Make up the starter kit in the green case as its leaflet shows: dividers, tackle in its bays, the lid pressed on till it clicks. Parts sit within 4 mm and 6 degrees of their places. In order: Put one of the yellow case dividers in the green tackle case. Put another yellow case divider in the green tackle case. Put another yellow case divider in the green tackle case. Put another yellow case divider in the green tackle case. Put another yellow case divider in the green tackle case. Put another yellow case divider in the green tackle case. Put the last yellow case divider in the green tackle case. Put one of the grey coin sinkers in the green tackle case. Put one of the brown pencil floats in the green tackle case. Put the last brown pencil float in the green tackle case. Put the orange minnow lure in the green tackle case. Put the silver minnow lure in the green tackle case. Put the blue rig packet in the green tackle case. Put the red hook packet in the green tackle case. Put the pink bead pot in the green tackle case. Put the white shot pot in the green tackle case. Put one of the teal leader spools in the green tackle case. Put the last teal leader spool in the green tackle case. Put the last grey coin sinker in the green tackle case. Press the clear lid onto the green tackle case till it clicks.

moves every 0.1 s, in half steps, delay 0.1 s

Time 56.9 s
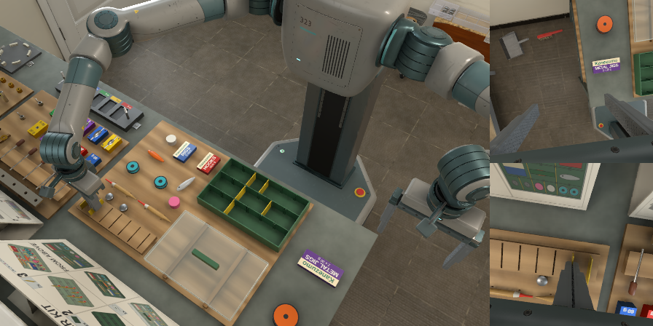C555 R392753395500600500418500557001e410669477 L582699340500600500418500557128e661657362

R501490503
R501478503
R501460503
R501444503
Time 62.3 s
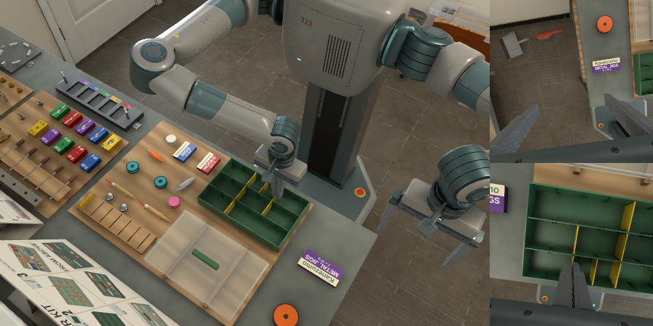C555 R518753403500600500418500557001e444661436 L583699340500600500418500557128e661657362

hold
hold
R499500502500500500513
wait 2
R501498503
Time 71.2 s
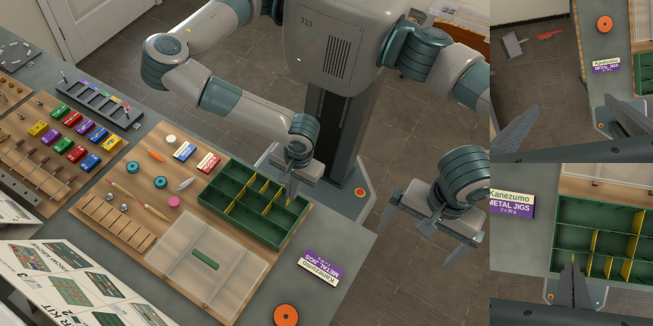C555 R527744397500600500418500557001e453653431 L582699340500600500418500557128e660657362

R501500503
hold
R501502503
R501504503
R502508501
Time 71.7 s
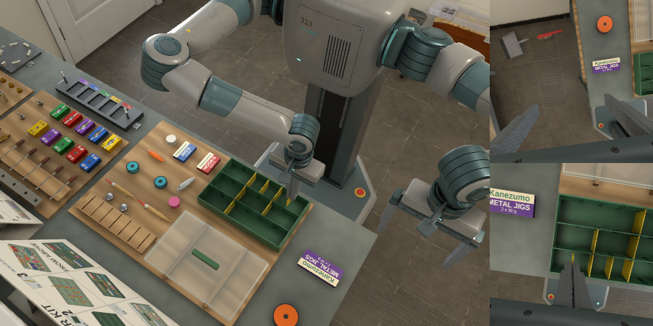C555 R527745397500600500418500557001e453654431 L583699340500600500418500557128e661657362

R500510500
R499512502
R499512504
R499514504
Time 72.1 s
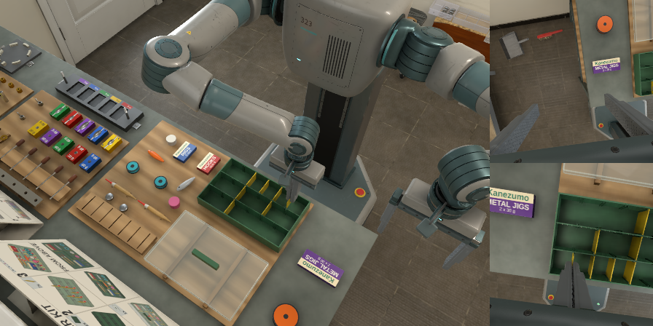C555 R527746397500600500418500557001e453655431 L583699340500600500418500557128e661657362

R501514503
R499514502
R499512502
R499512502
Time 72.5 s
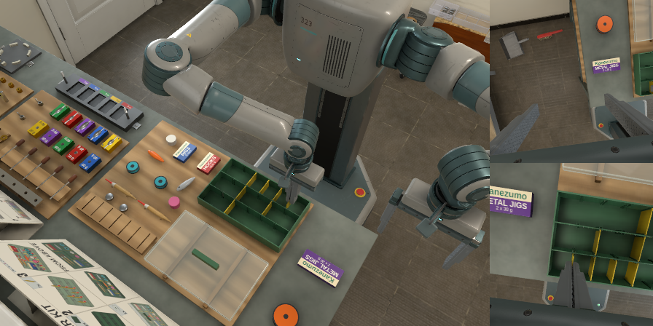C555 R527749397500600500418500557001e453657430 L583699340500600500418500557128e661657362

R501512503
R501514503
R501514503
R501512503
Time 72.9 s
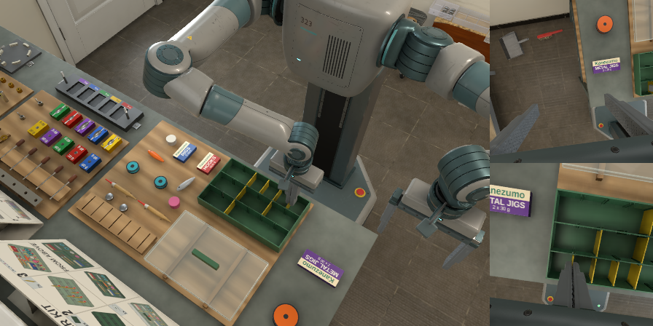C555 R528752397500600500418500557001e454659430 L583699340500600500418500557128e661657362

R501512503
hold
hold
hold
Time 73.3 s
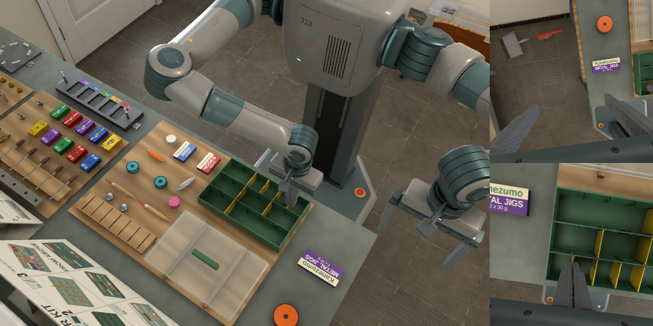C555 R528753397500600500418500557001e454660430 L583699340500600500418500557128e661657362

hold
R499498502500500500513
hold
hold
hold
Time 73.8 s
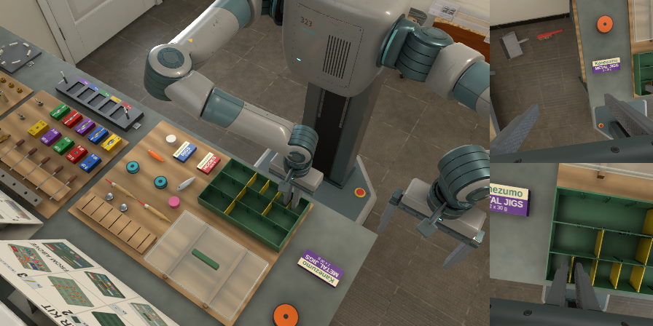C555 R528753396500600500418500557014e454660430 L583699340500600500418500557128e661657362

R499488504
R499466504
R481452504
R449450504
R412460509
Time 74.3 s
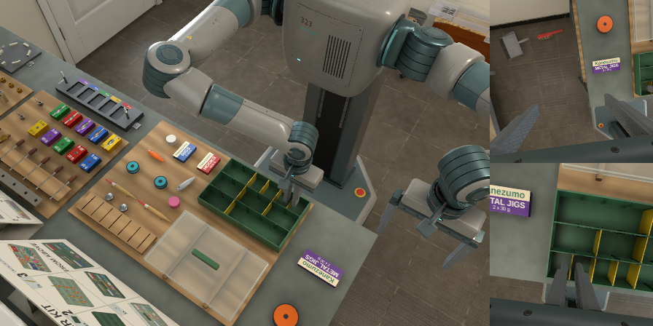C555 R526748397500600500418500557014e451656432 L583699340500600500418500557128e661657362

R385472510
R372480511500500500522e412486571
R367488512e413488576
R364490512
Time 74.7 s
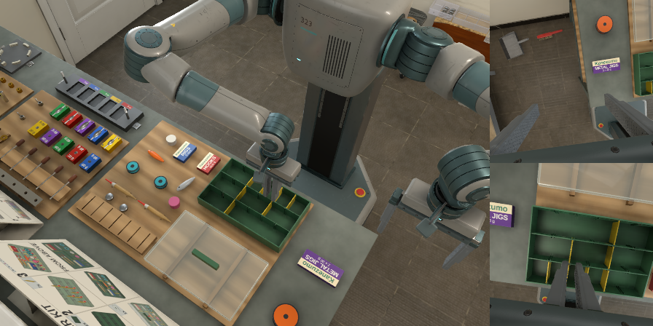C555 R508744398500600500418500557035e436653443 L582699340500600500418500557128e661657362

R364492512
R364494512
R362496511
R362496511
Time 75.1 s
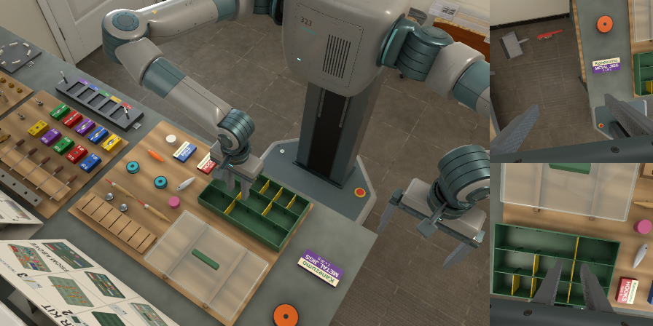C555 R483743399500600500417500556036e423654457 L583699340500600500418500557128e661657362

R362498511e445506579
R364498512e453504574
R364500512e459506569
R364500512e463510566
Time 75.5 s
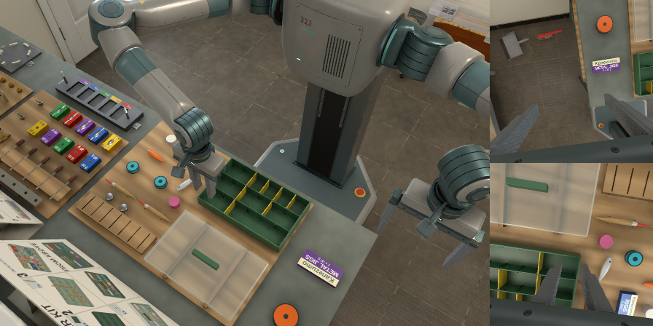C555 R460743401500600500417500556036e415654471 L583699340500600500418500557128e661657362

R364500512e467508564
R362502511
R362504511
R362506511
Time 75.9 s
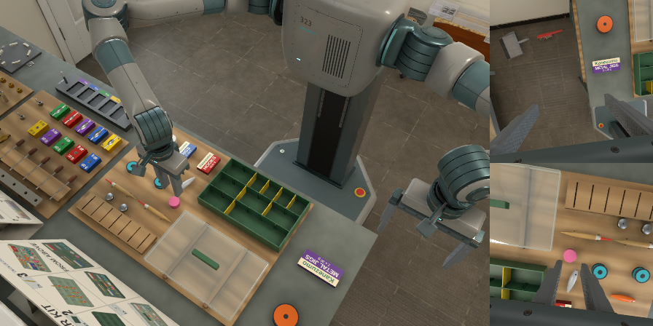C555 R440743402500600500417500556036e409656481 L583699340500600500418500557128e661657362

R364508512
R364508512
R365510511
R372516511
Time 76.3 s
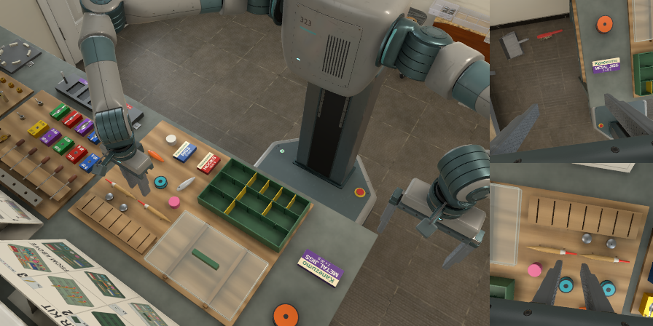C555 R418745404501600500417500556036e407659487 L582699340500600500418500557128e661657362

R385524510e497520501
R414530510
R449534504
R478530504
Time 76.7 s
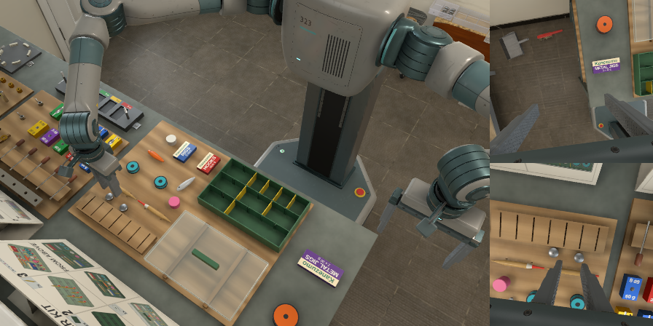C555 R399749405501600500417500556036e406663488 L582699340500600500418500557128e661657362

R494520501
hold
hold
hold
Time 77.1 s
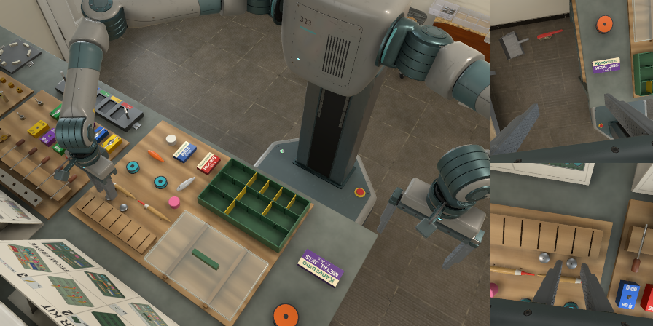C555 R398752405500600500418500557036e406664488 L582699341500600500418500557128e661657362

R499512502
R499524502
R499528502
R499522502
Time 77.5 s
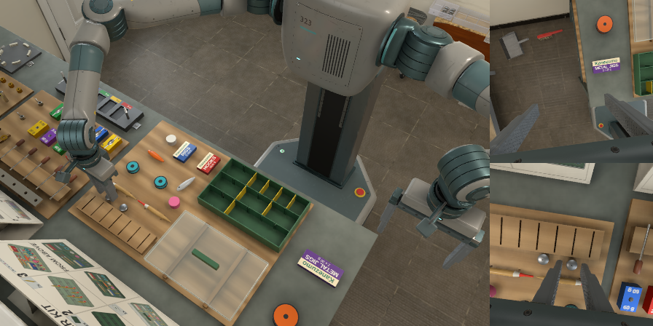C555 R398755405500600500418500557036e406666487 L582699340500600500418500557128e661657362

R499518502
R499514502
hold
hold
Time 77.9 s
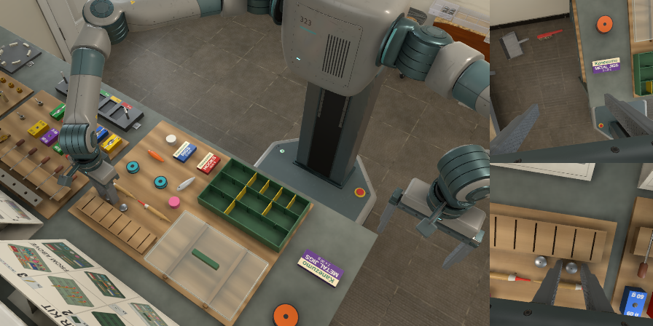C555 R398758405500600500418500557036e406667487 L582699341500600500418500557128e661657362

hold
hold
R502498501500500500484
hold
hold
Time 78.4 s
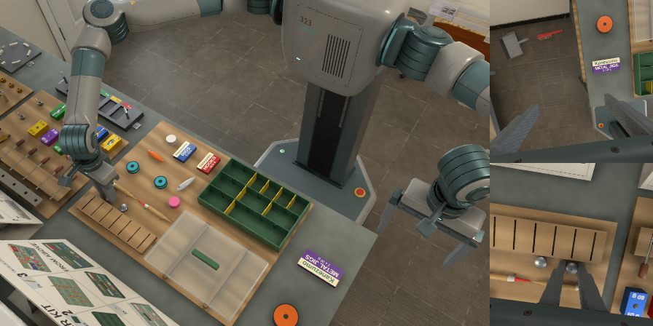C555 R398758405500600500418500557023e406667487 L582699340500600500418500557128e661657362

R501498503
R501492503500500500495
R501478503
R501458503
R501440503
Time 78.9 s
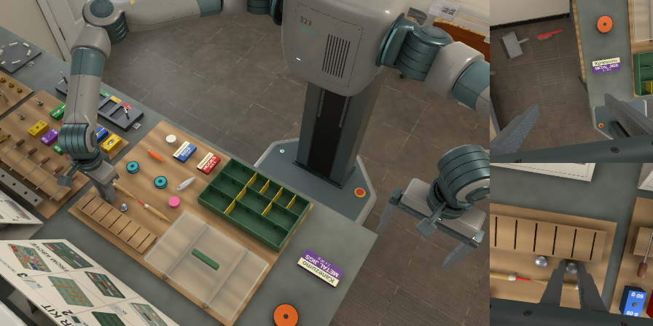C555 R398756405500600500418500557023e406666487 L582699340500600500418500557128e661657362

R519434501500504500500
R554442498500508500500
R593456495500516500500e506470492
R621470492500524500500e509470482
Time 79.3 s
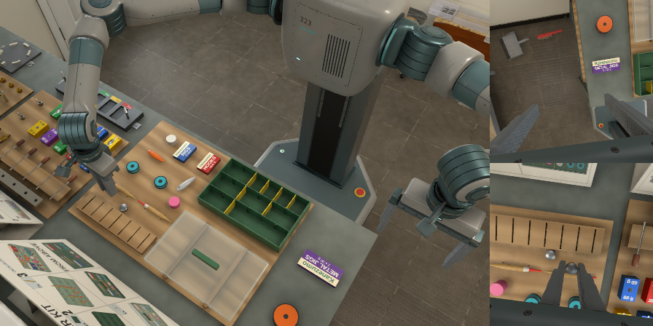C555 R405746404499600500420500560023e406661488 L582699341500600500418500557128e661657362

R635478492501534498500e514474468
R643484492501544498500e517480461
R645486491499550497500e519480457
R645490491499552497500
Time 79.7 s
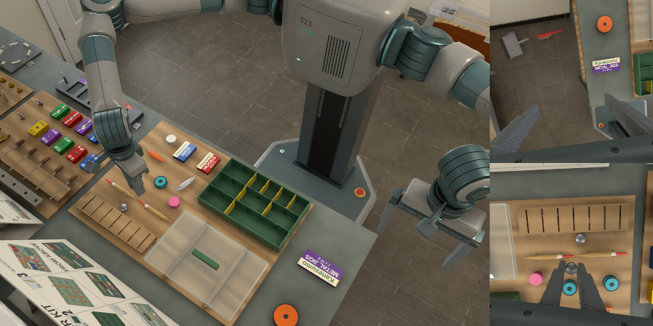C555 R428743402499600500436499576023e409656483 L582699340500600500418500557128e661657362

R645492491499554497500
R644492490501556498500
R644494490500556500500
R645496491500556500500e544486424
